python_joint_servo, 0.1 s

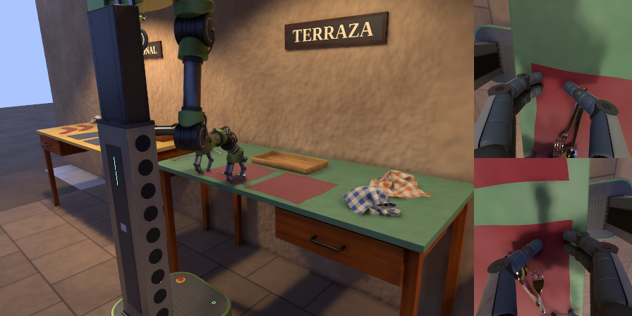R joints -29 -22 107 -25 -52 -140, 357 -109 817, 0 0 -100, -100 3 0, 32, tips 0 -25 145, 12 24 147, -12 23 147. L joints -23 -23 107 -21 -50 -146, 360 133 817, 0 0 -100, 100 3 0, 32, tips 0 25 146, 12 -24 147, -12 -24 147. Torso joints 728. Base. Camera -744 -1258 1355, 67 69 -26, 71 -70 -4
right.servo_j([-0.504, -0.376, 1.861, -0.432, -0.905, -2.436])
right.gripper.move(0.032)
right.move_thumb(0.000, -0.025, 0.145)
right.move_index(0.012, 0.024, 0.147)
right.move_middle(-0.012, 0.023, 0.147)
left.servo_j([-0.407, -0.395, 1.875, -0.367, -0.866, -2.552])
left.gripper.move(0.032)
left.move_thumb(0.000, 0.025, 0.146)
left.move_index(0.012, -0.024, 0.147)
left.move_middle(-0.012, -0.024, 0.147)
torso.move(0.728)
base.move(0.000, 0.000, 0.000)

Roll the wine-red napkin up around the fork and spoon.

right.servo_j([-0.504, -0.376, 1.856, -0.433, -0.901, -2.434])
right.move_thumb(0.000, -0.025, 0.146)
right.move_index(0.012, 0.025, 0.147)
right.move_middle(-0.012, 0.023, 0.146)
left.servo_j([-0.407, -0.394, 1.870, -0.368, -0.864, -2.550])
left.move_middle(-0.012, -0.024, 0.146)
